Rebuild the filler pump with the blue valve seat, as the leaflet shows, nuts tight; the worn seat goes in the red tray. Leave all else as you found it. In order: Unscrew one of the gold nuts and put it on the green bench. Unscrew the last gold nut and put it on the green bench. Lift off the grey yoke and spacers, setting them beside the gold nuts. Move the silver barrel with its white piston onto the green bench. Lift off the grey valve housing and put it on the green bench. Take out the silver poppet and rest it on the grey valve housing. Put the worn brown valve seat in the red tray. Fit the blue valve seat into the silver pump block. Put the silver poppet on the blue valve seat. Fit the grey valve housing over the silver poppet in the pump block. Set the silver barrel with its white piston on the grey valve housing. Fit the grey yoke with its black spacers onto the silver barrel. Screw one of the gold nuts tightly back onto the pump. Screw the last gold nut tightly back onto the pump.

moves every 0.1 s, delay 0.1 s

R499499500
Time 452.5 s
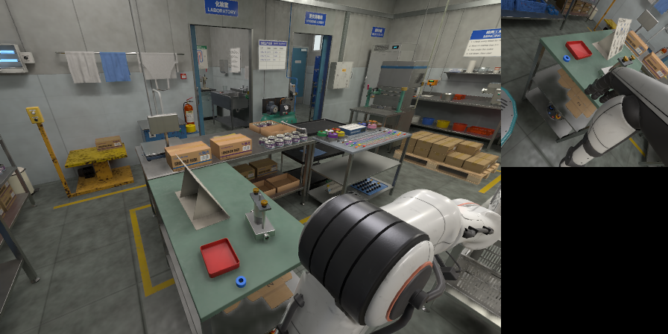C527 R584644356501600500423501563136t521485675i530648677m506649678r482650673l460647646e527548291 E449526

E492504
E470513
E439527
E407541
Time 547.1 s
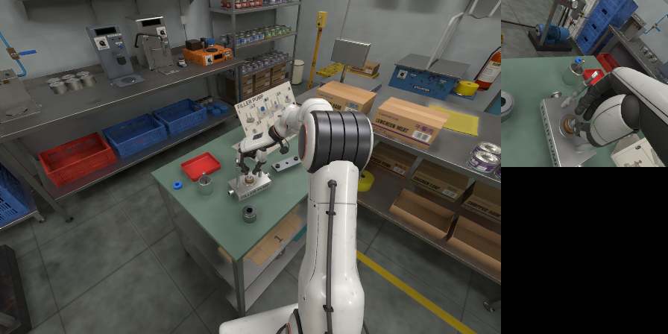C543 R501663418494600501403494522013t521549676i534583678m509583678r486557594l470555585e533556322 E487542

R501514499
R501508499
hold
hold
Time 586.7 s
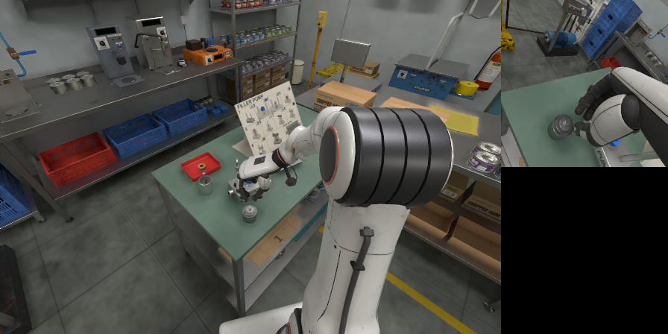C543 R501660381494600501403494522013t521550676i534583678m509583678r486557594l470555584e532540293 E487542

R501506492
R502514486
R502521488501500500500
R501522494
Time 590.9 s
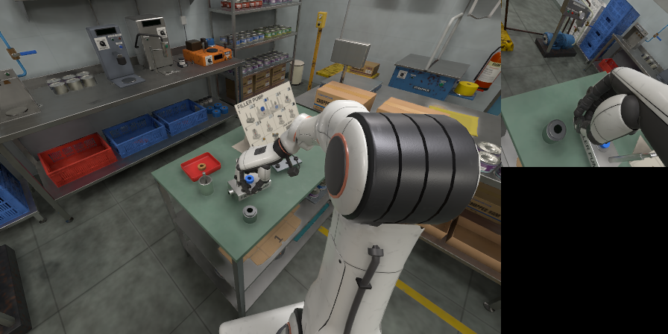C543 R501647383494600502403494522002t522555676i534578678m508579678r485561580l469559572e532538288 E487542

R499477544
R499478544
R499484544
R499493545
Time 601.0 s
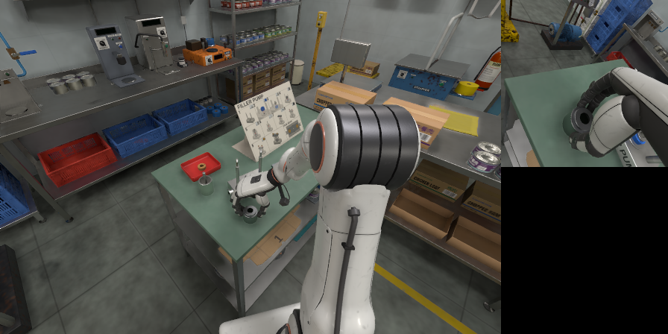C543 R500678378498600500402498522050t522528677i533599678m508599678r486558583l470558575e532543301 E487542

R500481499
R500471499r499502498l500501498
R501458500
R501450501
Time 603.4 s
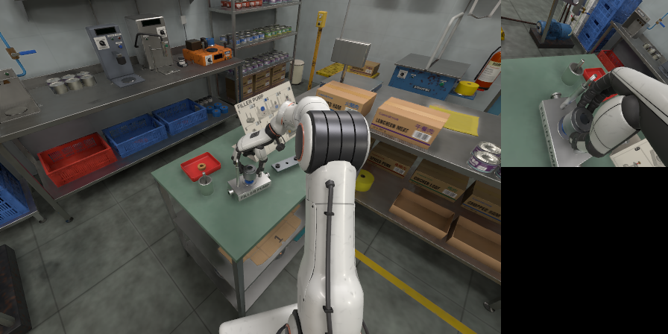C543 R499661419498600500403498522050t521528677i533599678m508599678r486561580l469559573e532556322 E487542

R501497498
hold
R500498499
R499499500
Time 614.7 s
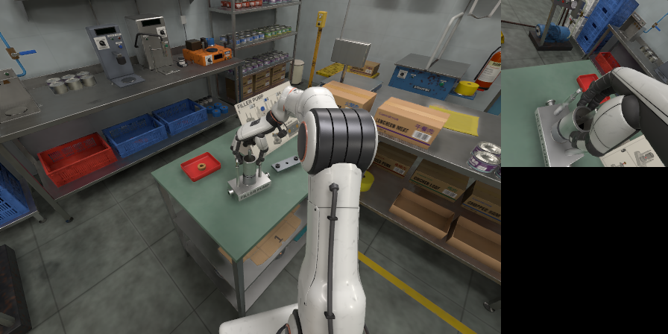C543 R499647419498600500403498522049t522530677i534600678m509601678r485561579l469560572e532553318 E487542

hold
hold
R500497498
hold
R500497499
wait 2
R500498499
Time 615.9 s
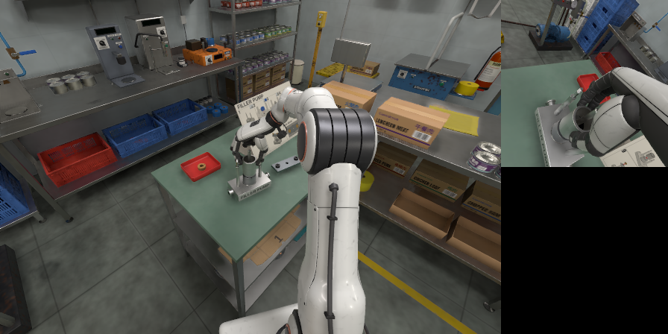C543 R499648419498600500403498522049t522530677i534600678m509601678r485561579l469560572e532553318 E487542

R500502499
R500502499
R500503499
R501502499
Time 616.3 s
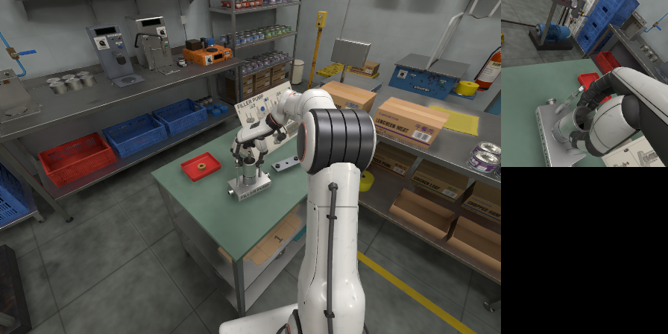C543 R499650419498600500403498522049t522530677i534600678m509601678r485561579l469560572e532554319 E487542

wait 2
R501500499t501517497i499491498m500492498
Rt500499500i500499500m500499500
Ri500501500m500501500
Rt500499500i500502500m500501500
Rt500499500i500502500m500502500
Rt500498500i500502500m500502500
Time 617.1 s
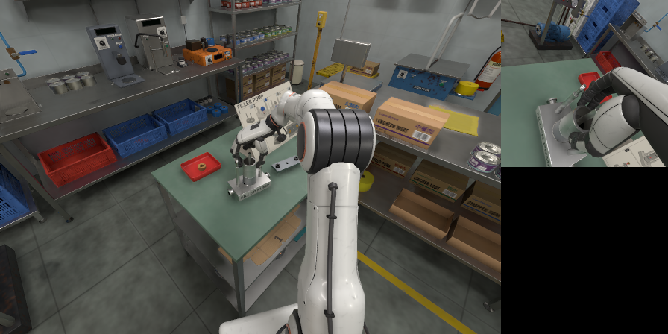C543 R499651419498600500403498522054t522527677i535603679m509603679r485561579l469560572e532554319 E487542

Rt499492499i499509499m500509499r500497504l501497503
Rt499494500i499509499r501496505l500498504
Rt499497500i499506500r500497510l501497508
Rm500501500l501500505
R500497499r500499505l501500503
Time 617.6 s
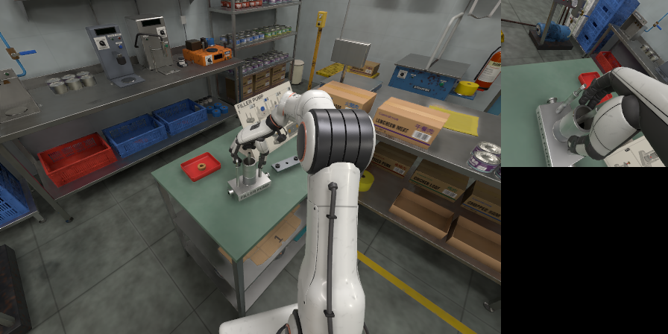C543 R499651419498600500403498522069t521521677i533612678m509612678r486557587l469556579e532554319 E487542

R500494499r500500503l501500502
R500484499r500500503l500500502
R500473499r500500503l500500502
R501461499r500500502l500500502
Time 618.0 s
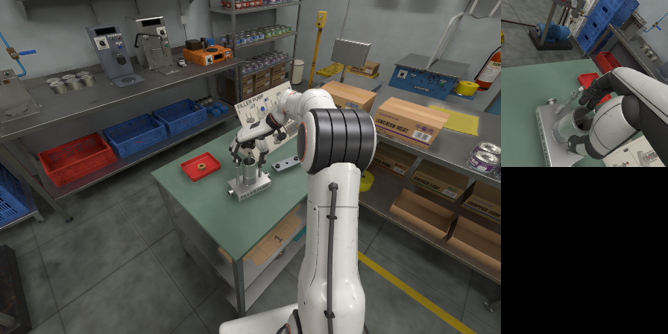C543 R499647419498600500403498522069t521522677i533611678m509612678r486557592l469556582e532552317 E487542

R503453501
R510459505500503500500l501499502
R518471511500508500500
R527492517499512500500
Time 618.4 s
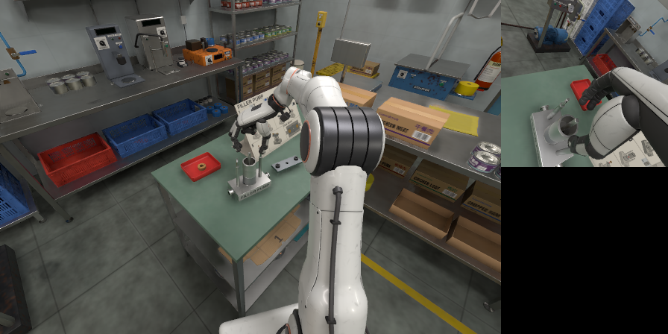C543 R501631420498600501403498524069t521522677i533611678m509612678r486557594l469556584e532551315 E487542

R534508521499516500500
R538519523500518500500
R539522524501518500500
R540525525501518500500
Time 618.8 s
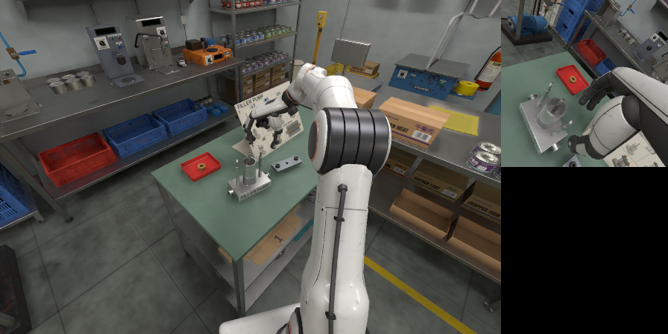C543 R514632429498600500411498545069t521522677i533611678m509612678r486557594l470555584e536553317 E487542

R540525525501518499500
R540524524501518499500
R539524525501518499500
R539524525501518499500
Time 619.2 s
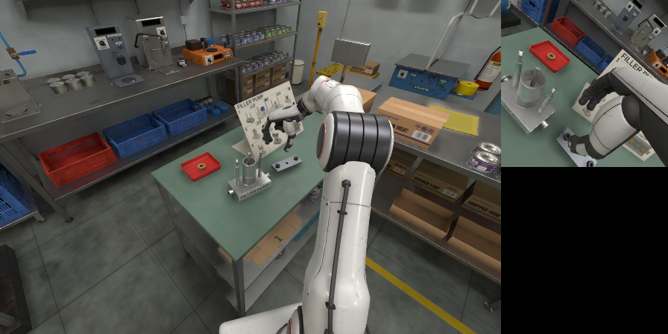C543 R532642440498600500426498567069t521522677i533611678m509612678r486557594l470555584e542557322 E487542

R538526524501518499500
R533530520502515499500
R526536516502512499500
R516536510502507499500
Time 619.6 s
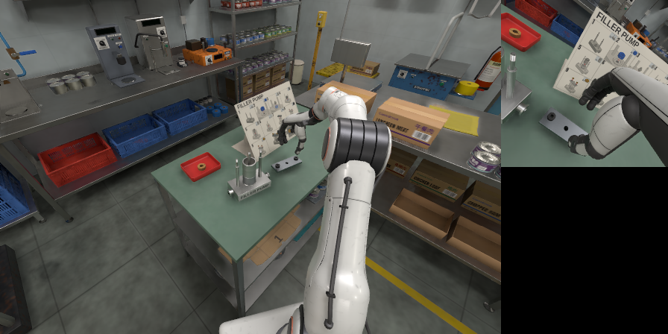C543 R549656451498600500446498584069t521522677i533611678m509612678r486557594l470555584e547566330 E487542

R506531504
R501519500501501499500
hold
R499499499501500499500
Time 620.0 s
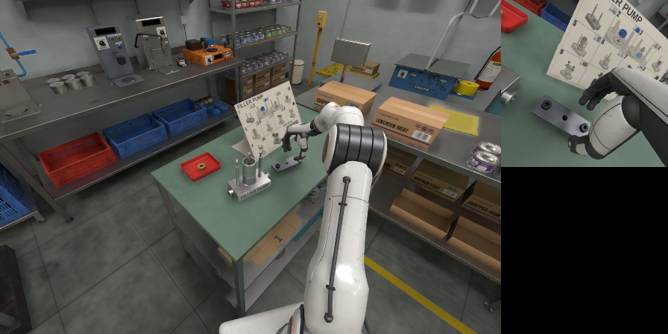C543 R552667453498600501450498587069t521522677i533611678m509611678r486557594l470555584e548569332 E487542

hold
hold
R495504498
R488510497
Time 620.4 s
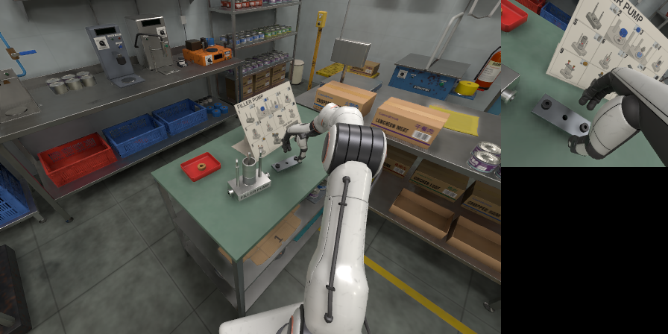C543 R552667453499600502450498587069t521522677i533611678m509611678r486557594l470555584e548569332 E487542

R484517497500499500500
R485521498
R491522498
R496520498
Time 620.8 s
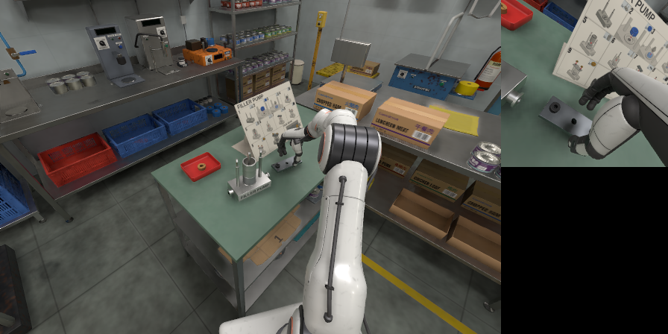C543 R546674452499600501449498586069t521522677i533611678m509612678r486557594l470555584e546570333 E487542

R499514499
R500508499
hold
hold
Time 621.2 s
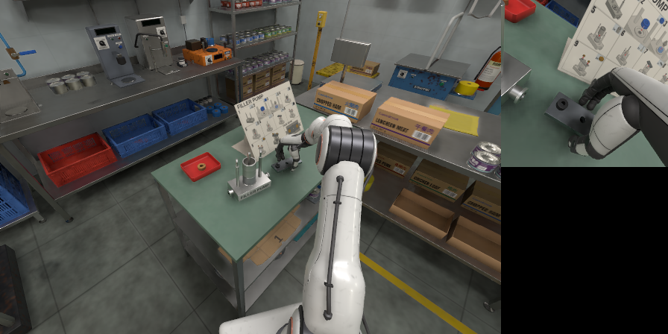C543 R545681452499600501449498586069t521522677i533611678m509611678r486557594l470555584e546572335 E487542

R500499499
Rt500505500i500495500m500495500
Rt500510500i500489500m500490500
Rt500512500i500487500m500488500
Rt500501500i500499500m500499500
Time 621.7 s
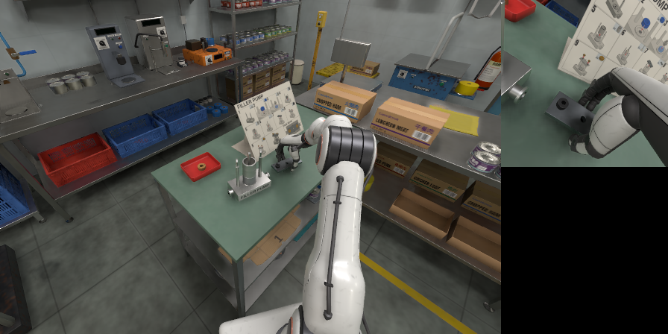C543 R545681452499600502449498586055t521528677i533604678m509604678r486557594l470555584e546572335 E487542

Rt501509499i500496499m500497499r500500498l500500498
Rt502520496i499492498m500493497r500500496l501500496
Rt502527494i499487497m499488496r500500496
Rt502525494r500500496l501501496
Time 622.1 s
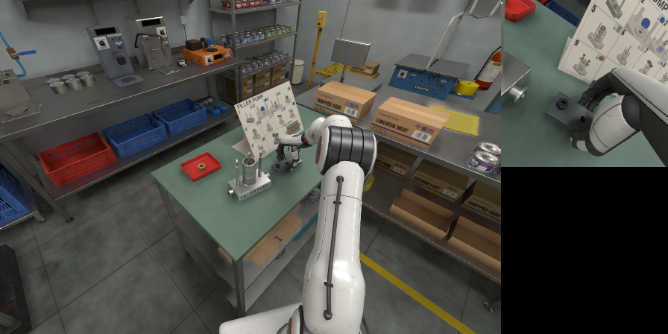C543 R545681452499600502449498586052t522530677i534603678m509603678r486557592l470556582e546572335 E487542

Rt502527493i498484496m499486496r500500496l501501496
Rr500501496
Ri499484497r500501496l500501497
Rr500501496l500501497
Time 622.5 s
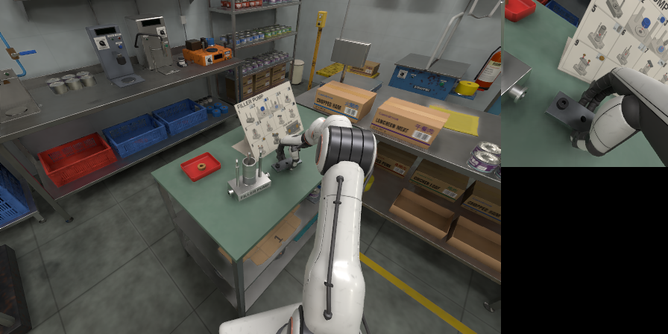C543 R545681452499600501449498586050t521531676i533602678m509602677r486557587l470557578e546572335 E487542

hold
Rr500501496l500501497
R500496499
R500492499
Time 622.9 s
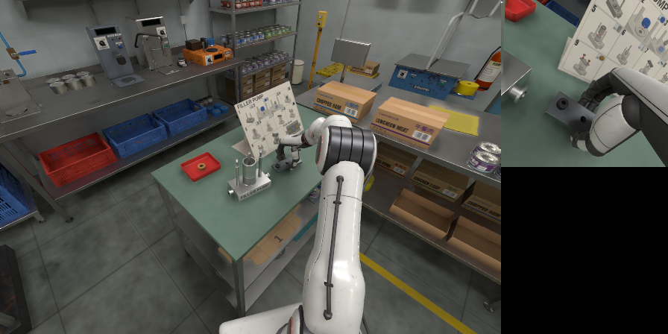C543 R545681452499600502449498586050t521531676i534602678m509602677r486558582l470558574e546572335 E487542

R500483499r499502499l500501499
R499473499
R499460499
R500451499i498485497r500502499
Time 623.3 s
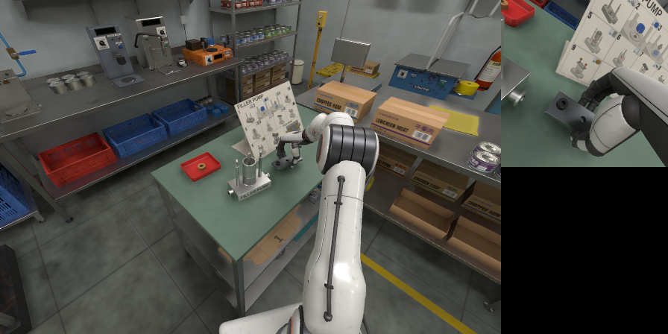C543 R545675452499600502450498586050t521531676i534602678m509602677r486559580l469559572e546569333 E487542

R500446499
R499445498
R495447495
R489448491
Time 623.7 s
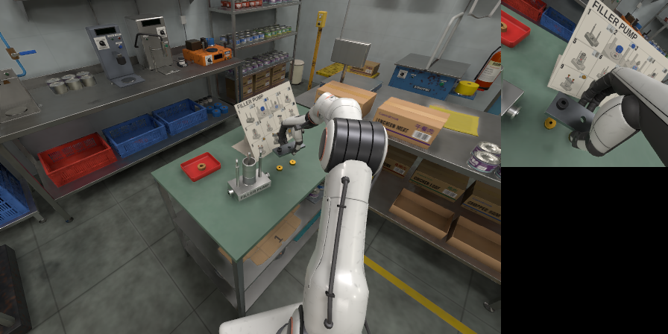C543 R545654452499600502450498586050t521531676i533602678m509602677r486561579l469559572e545563327 E487542

R479455485
R470464478500499500500
R464475472
R460482469499499500500
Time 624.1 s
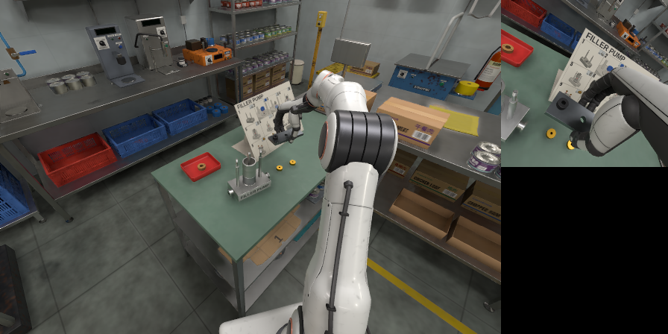C543 R537635446499600502449497586050t521531676i533602678m509602677r486561579l469559572e540554319 E487542

R458487469
R459488469499499500500
R459488469500498500500
R459488468
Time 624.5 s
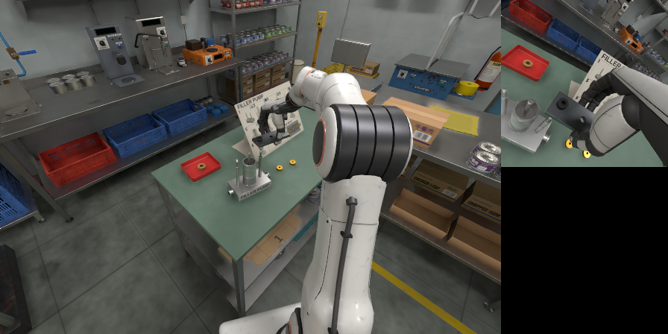C543 R517628432499600502448498585050t521531676i533602678m509602677r486561579l469559572e532543302 E487542

R460492469499499500500
R464499472
R475509481499499501500
R489518491
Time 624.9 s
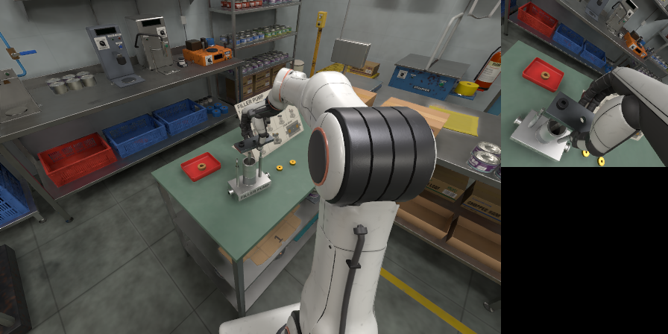C543 R500627420500600502447498585050t522531676i533602678m509602677r486561579l469559572e529540293 E487542

R499516498
R502507499
R502499499
hold
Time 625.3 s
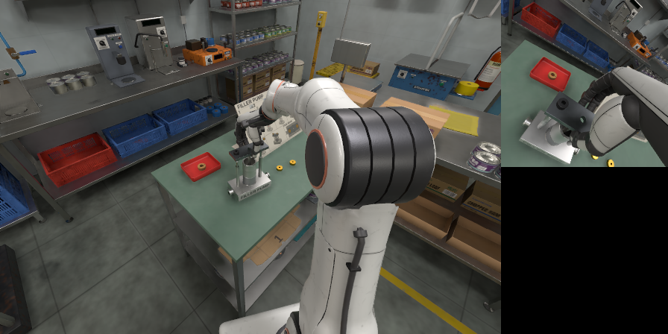C543 R499633419499600502447498584050t521531676i533602678m509602677r486561579l469559572e529540293 E487542

hold
R501500500
R501501500
R501502499
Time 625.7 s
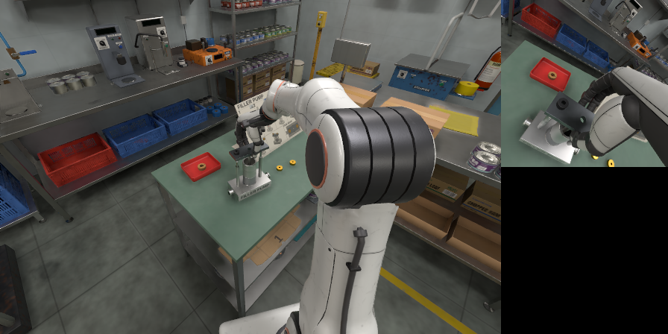C543 R499633419499600502447498585050t521531676i533602678m509602677r486561579l469559572e529540294 E487542

R501503499
R501503499
R501502499
R500501499
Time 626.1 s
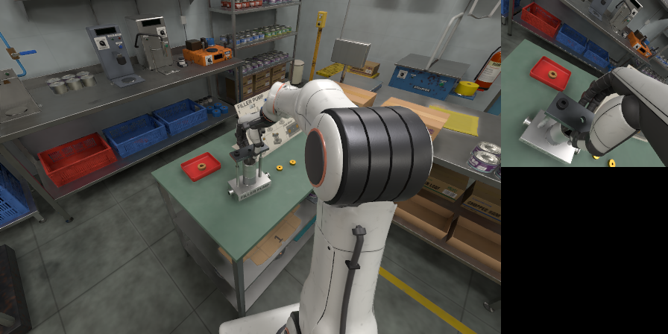C543 R499635419499600502447498585050t521531676i533602678m509602677r486561579l469559572e529540294 E487542

R500500499
R500501499
R501501499
R501501499
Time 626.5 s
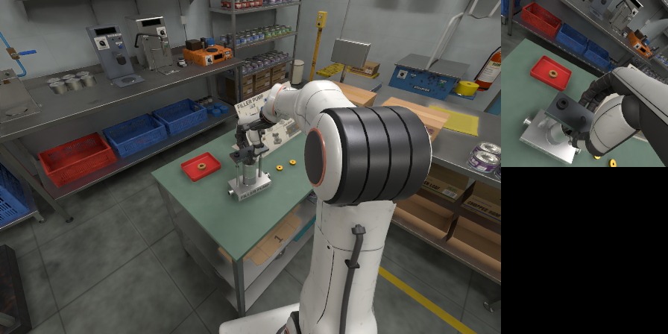C543 R499636419499600502447498584050t521531676i533602678m509602677r486561579l469559572e529541295 E487542

R501501499
R500502499t501527494m500488497
R500503499
R500504499
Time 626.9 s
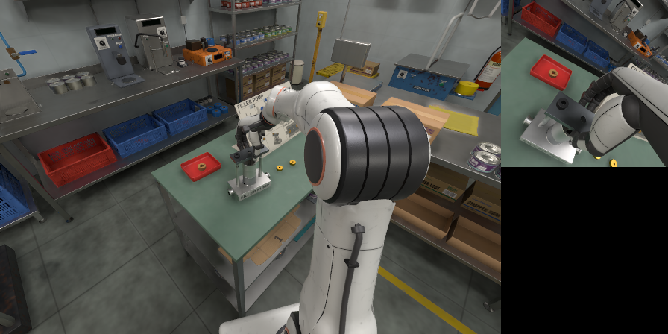C543 R499637419499600502447498585050t521531676i533602678m509602678r486561579l469559572e528541295 E487542

R501504499
R501504499
R501504499
R501504499
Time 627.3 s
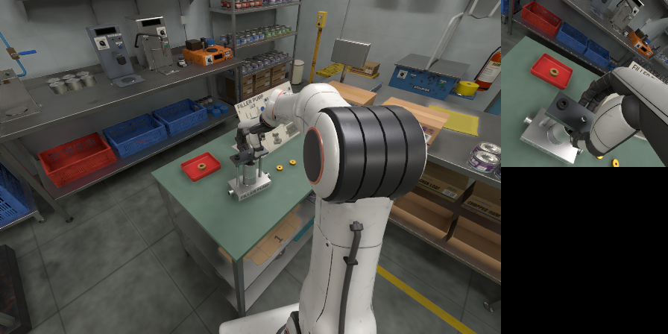C543 R499640419499600502447498585050t521531676i534602678m509602678r486561579l469559572e528541296 E487542

R501498499
hold
hold
hold
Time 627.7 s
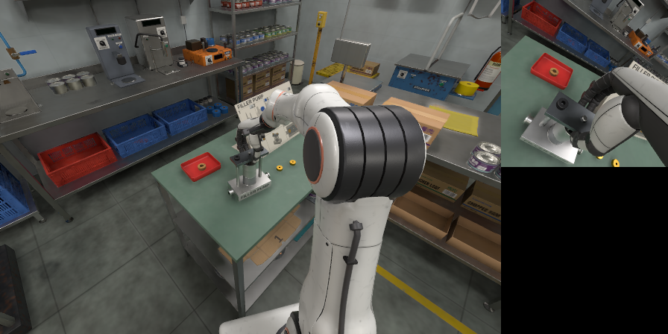C543 R499640419499600502447498585050t521531676i534602678m509602678r486561579l469559572e528541296 E487542

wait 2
R501498498
R501497497500499500500t503522495i498487497m500490497
Rt502518496i499489498m500492498
Rt501515497i499490498m500493498
Rt501513498i499491499m500494499
Rt500512498i499492498
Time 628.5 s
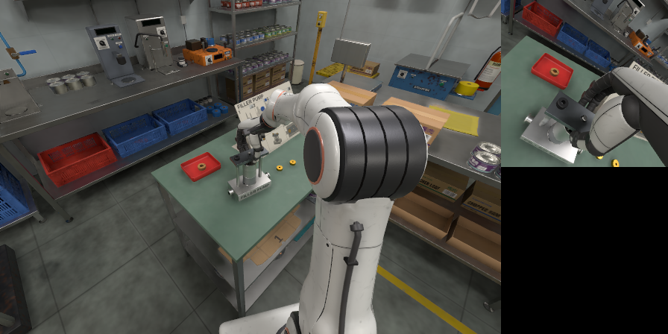C543 R499640419499600502446498584051t522531676i533603678m509603678r486561579l469559572e529541296 E487542

Rt500510498m500495499
R501501499i499492498
R501503499t500509499
R501504498
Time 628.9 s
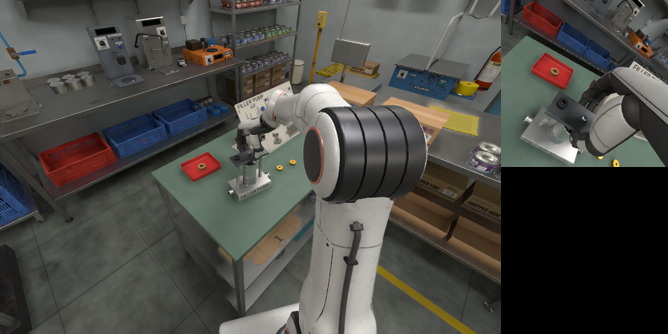C543 R499640419499600502446498584051t522530676i533603678m509603678r486561579l469559572e529541296 E487542

R500498499
hold
hold
R501498498
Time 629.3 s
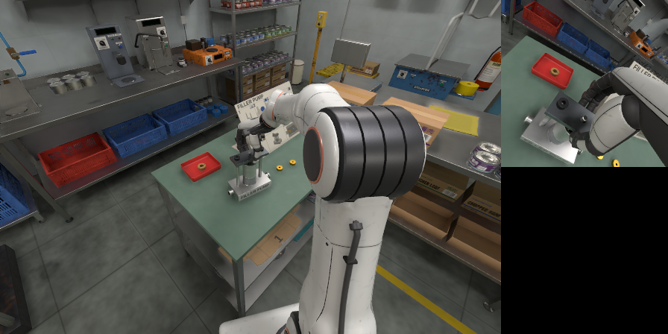C543 R499640419499600501446498584052t521530677i533603678m509603678r486561579l469559572e528541296 E487542

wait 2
R501499498i500493499m500496499
R501501498
R501503498t500509498
R501504498
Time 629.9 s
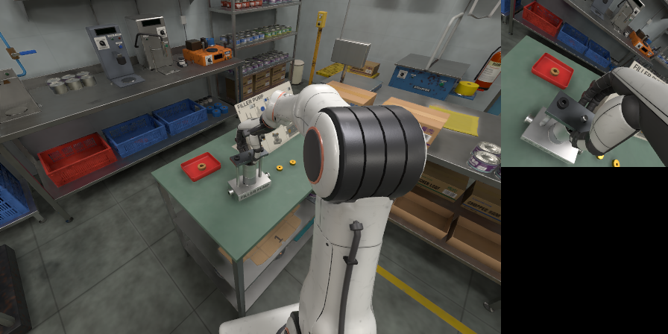C543 R499641419499600502446498584052t522530677i534603678m509603679r486561579l469559572e529541296 E487542

R501504498
R501498499
hold
hold
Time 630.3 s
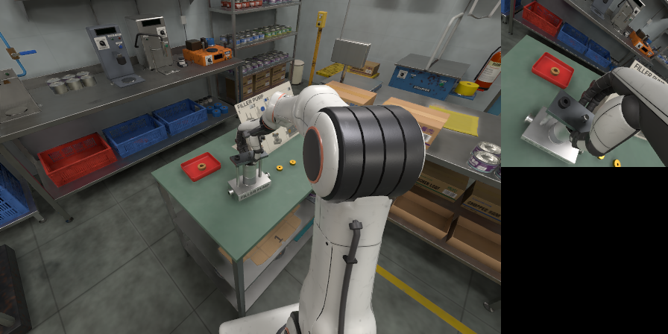C543 R499641419499600502446498584052t522530676i534603678m510603679r486561579l469559572e529541296 E487542

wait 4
R501500498
R501502498
R501504499
R501498499
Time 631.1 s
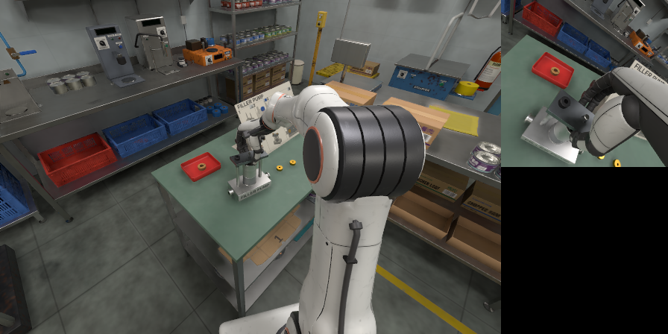C543 R499642419499600502446498584052t522530676i534603678m510603678r486561579l469559572e528541297 E487542

hold
hold
hold
hold
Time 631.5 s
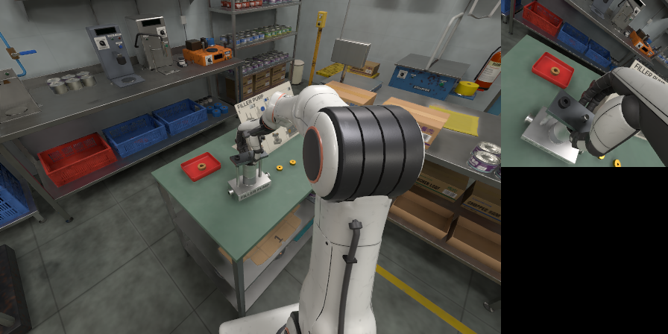C543 R499642419499600502446498584052t522530676i534603678m510603678r486561579l469559572e529541297 E487542

hold
R501499499
hold
R501500500
R500500499
hold
R500500498
R500500497
R501500497
R502500497
R503500498
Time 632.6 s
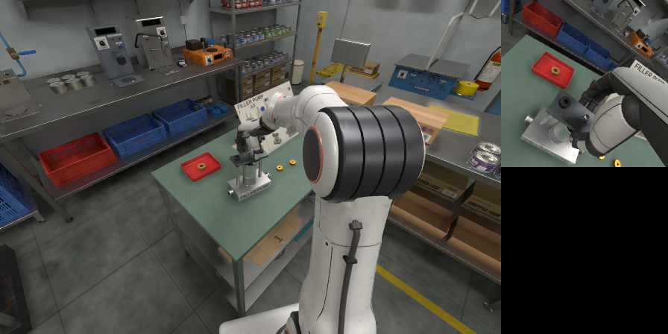C543 R499642419499600502446498584052t521530676i534603678m509603678r486561579l469559572e529541296 E487542

R502500499
R502500500t501508499m499494498
R501500499
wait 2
R501501498
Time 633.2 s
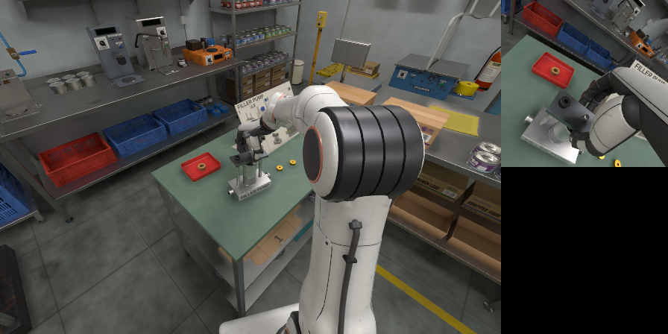C543 R499642419499600502446498584052t522530676i534603678m509603678r486561579l469559572e529541297 E487542

R501503498
R501504498
R501506498
R501495499
hold
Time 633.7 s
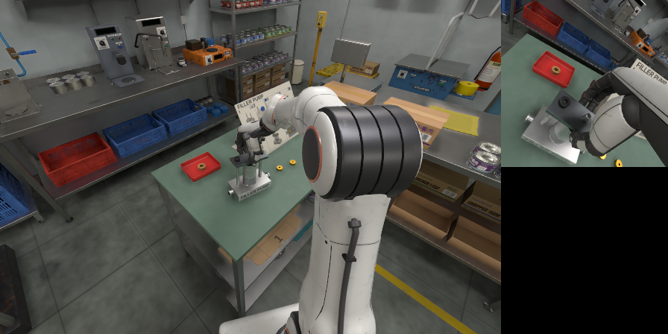C543 R499644419499600501446498584052t522530676i534603678m509603678r486561579l469559572e528541297 E487542

hold
hold
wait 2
R501499498
R501501498
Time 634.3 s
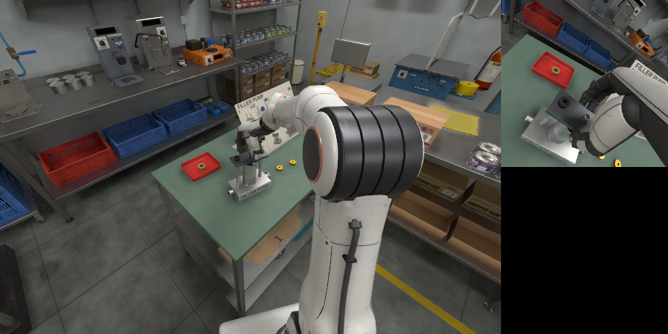C543 R499642419499600502446498584052t522530676i534603678m509603678r486561579l469559572e528541297 E487542

R501503498
R501504498
R501504498
R501505498
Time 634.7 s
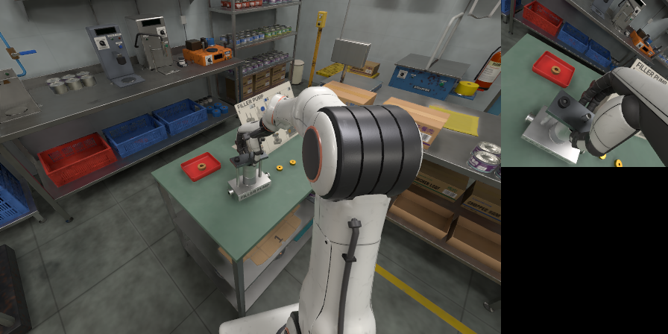C543 R499644419499600502446498584052t522530676i534603678m509603678r486561579l469559572e528541297 E487542

R501505498
R501505498
R501504498
hold
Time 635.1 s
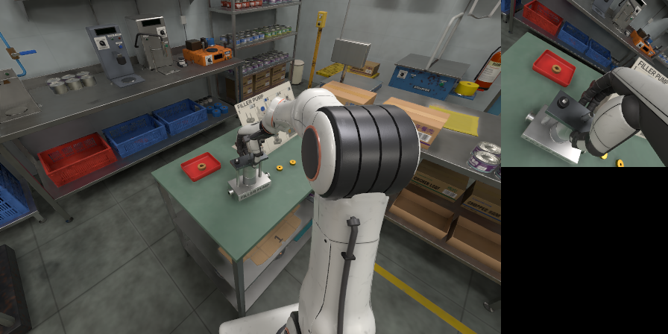C543 R499646419499600502446498584052t522530676i534603678m509603678r486561579l469559572e528542298 E487542

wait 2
Rt500505499i499496499m500497499
Rt500501500i500499500m500499500
Rt500499500i500501500m500501500
Rt500498500i500501500m500501500
R501500499t500498500i500502500m500502500
Rt500497500i500502500m500502500
Rt500494500i500507500m500507500r500498503l501498503
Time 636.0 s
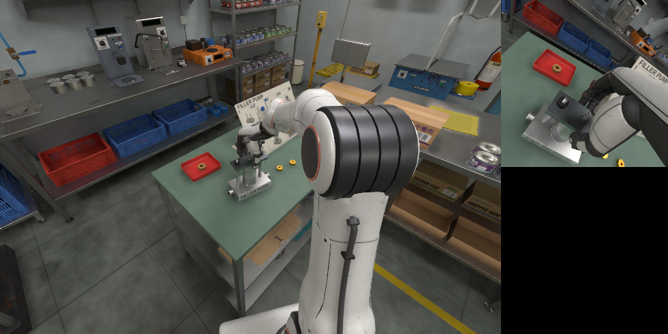C543 R499646419499600502446498584057t522528676i534606678m509606678r486561579l469559572e528542298 E487542

Ri500505500m500505500r500499505l500498505
Rt500496500r500495507l501497508
R500497499r500498508l501498507
R501495499r500500505l500500504
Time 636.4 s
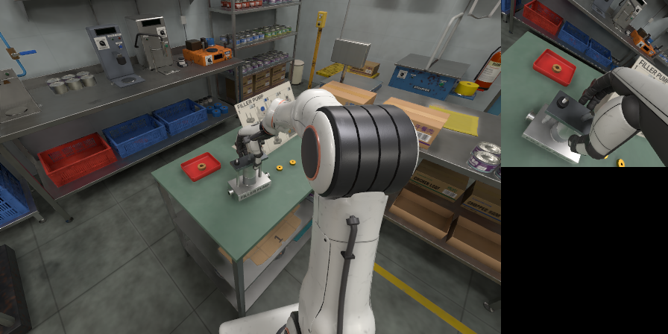C543 R499646419499600501446498584067t521522676i534611678m509611678r486557586l469556579e528542298 E487542

R501486499r500501505l500500502
R501476499t500501500i500498500m500499500r500500505l501500503
R502464500t500507500i500493500m500493500l501499503
R504455501i500493500
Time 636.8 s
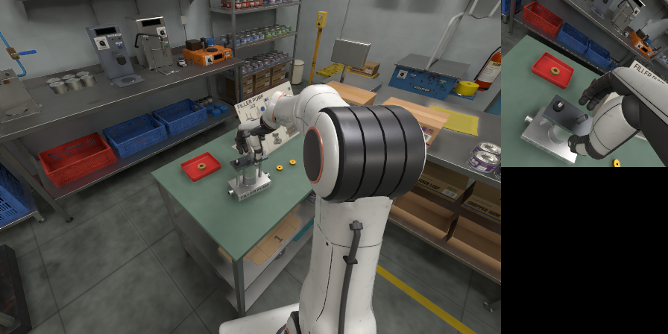C543 R500639419499600502446498584066t521522676i534610678m509610678r486557593l470556583e529541296 E487542

R514466509t500504500i500498500m500498500r500500499l501500500
R528489519i500497500m500498500r499500500l500500501
R537511525t500503500i500494500m500495500
R538522526t500504500
